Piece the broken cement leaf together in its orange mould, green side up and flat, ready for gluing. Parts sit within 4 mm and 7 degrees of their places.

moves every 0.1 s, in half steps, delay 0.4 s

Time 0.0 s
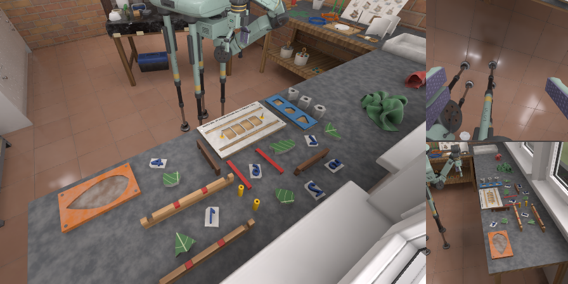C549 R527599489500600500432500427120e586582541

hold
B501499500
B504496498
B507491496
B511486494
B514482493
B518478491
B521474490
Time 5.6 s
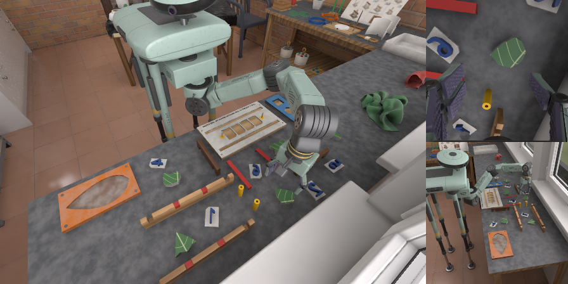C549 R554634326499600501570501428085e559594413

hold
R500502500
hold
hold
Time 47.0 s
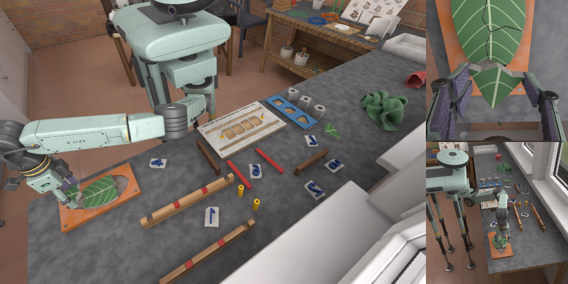C549 R388637321500600500550500413068e467596357

R502502499
hold
hold
R500500500
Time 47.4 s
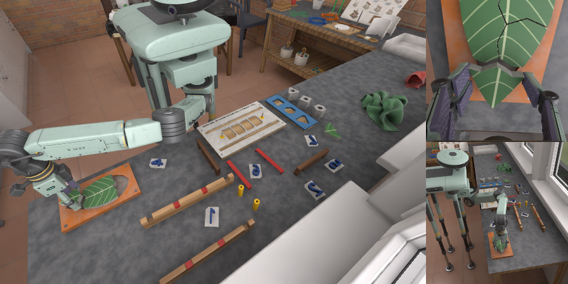C549 R383646323500600500557500418068e466599356

R500502500
R502506499
R502508499
R500510500
R500510500
R499510498
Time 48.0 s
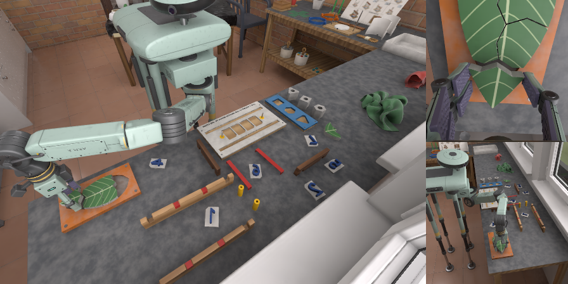C549 R383647323500600500557500418068e466600355

R499506498
R501504502
R505502504
R506502501
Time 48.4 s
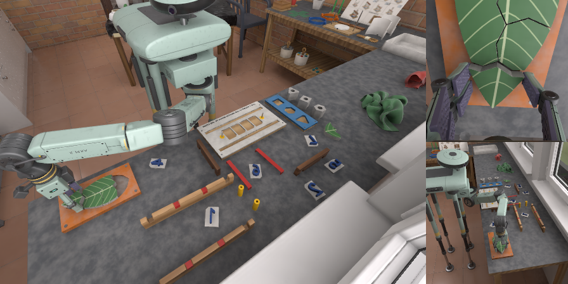C549 R383649323500600500557500418068e467600355

R503504500
R501506502
R500508500
R500508500
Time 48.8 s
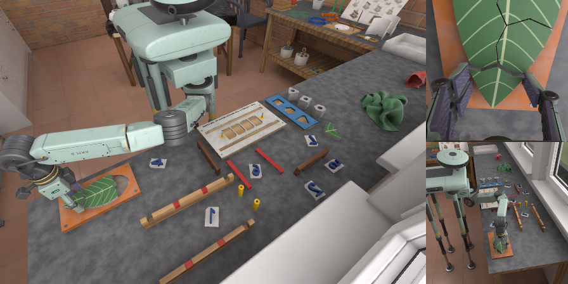C549 R384650323500600500557500418068e468601355

R500508500
R500508500
R500510500500500500500
R500500500
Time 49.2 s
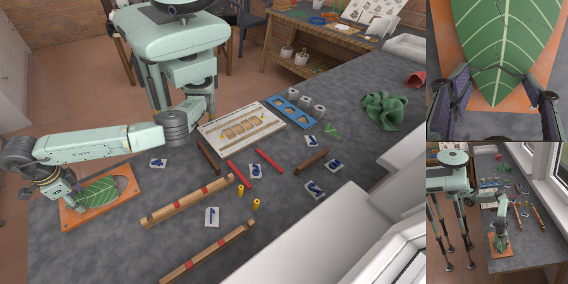C549 R384651323500600500557500418068e468601354

hold
hold
hold
hold
hold
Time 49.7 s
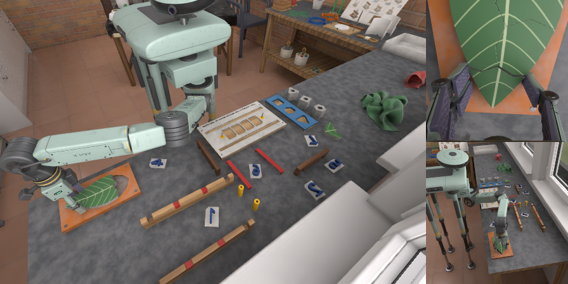C549 R384652323500600500557500418068e468602354

R500500500500500500510
hold
hold
hold
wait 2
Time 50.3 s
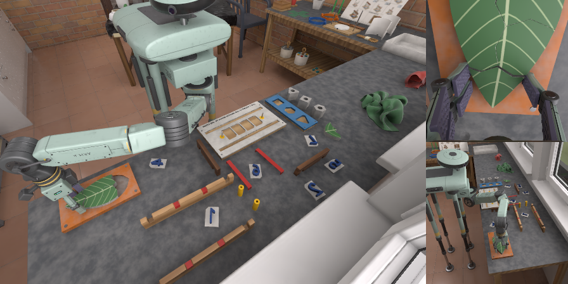C549 R384652323500600500557500418070e468602354

R500490500
R500476500500500500535
R507454503
R519436506
R545438515500502500500e541478505
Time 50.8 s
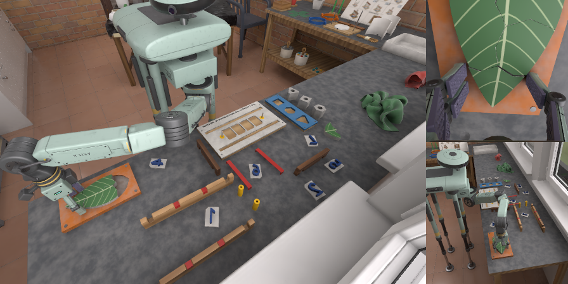C549 R384652323500600500557500418078e468602354

R574452524500506500500e574490496
R600472529500506500500e605492499
R614490536502506499500
R624500539502506499500
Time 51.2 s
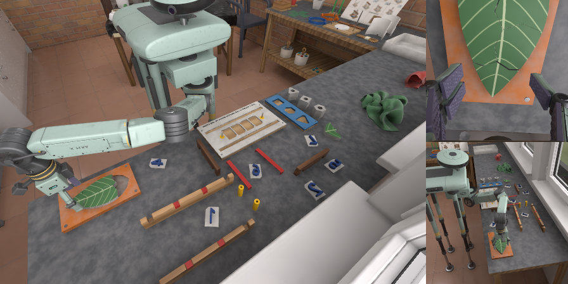C549 R386642324500600500557500418091e469597356

R627502539502506499500
R624500539502506499500
R625502541502506499500
R622502540503506498500
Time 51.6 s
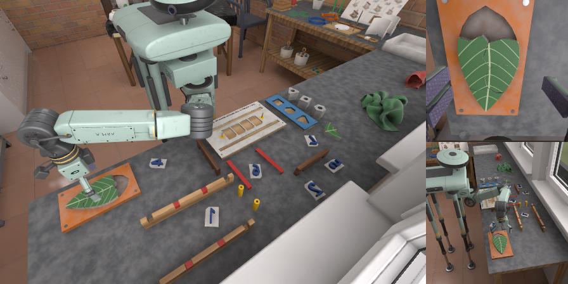C549 R402636329499600499554500416114e490595356

R624502539503506498500
R624502539502506499500
R624502539502506499500e601522575
R625500541502506499500
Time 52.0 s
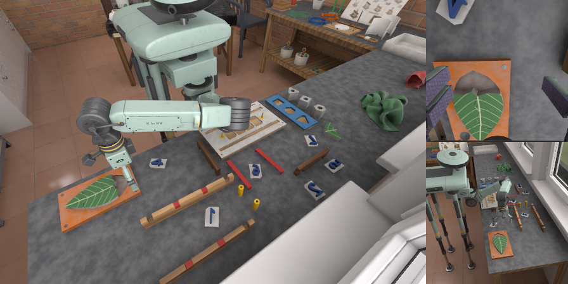C549 R433636338499600499550499413113e518595364

R622500540502506499500
R624502539503506498500e580518605
R624502539503506498500e570500625
R622500540502506499500e557496634
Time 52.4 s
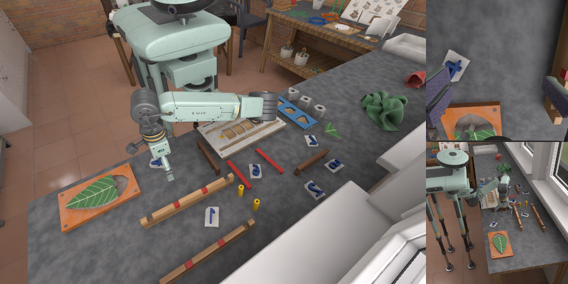C549 R460636347499600499545499411113e541600378

R624502539502506499500e544494641
R621502539502506499500e529492639
R620500540502506499500e517500630
R622500540502506499500e507502623
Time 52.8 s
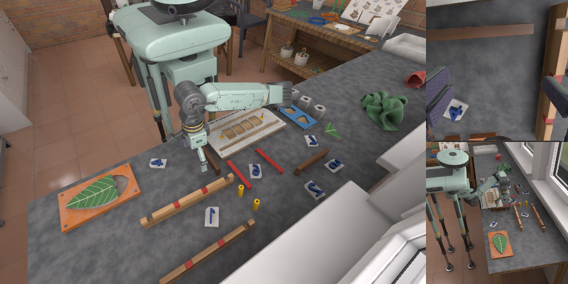C549 R486636355500600499541499409114e559604401

R624500539502506499500e495492620
R624500539500506500500e488496607
R625502541500506500500e481494597
R625502541500506497500e483502579
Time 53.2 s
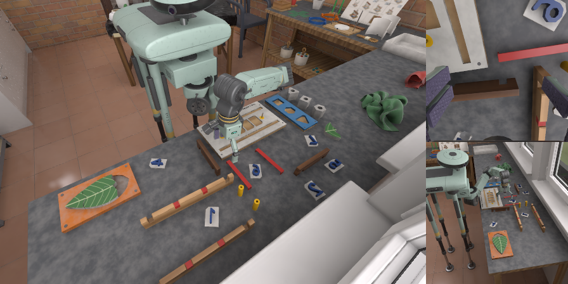C549 R513636364499600500537500407114e567604431

R623500537500506497500e479494564
R623502537e482496550
R622502540500504497500e490506537
R624502539500506497500e487496529
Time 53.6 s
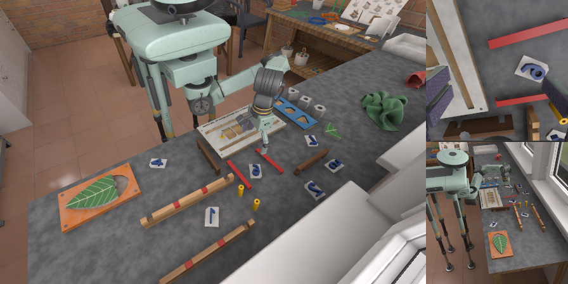C549 R540636372499600500532500405113e565604455

R624502539499506498500e490494520
R624500539499506498500
R624502539500506497500
R627502539500506497500
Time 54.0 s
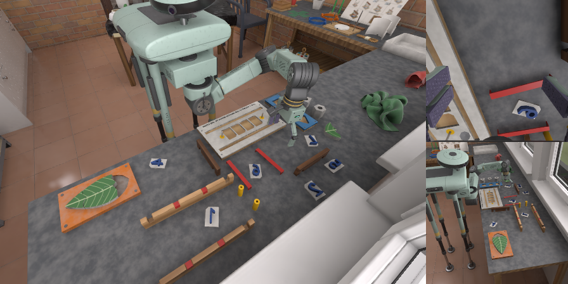C549 R567636381499600500529500404114e562604466

R621502539500506497500
R623506537500506497500
R619514535500506497500
R599530532500506497500
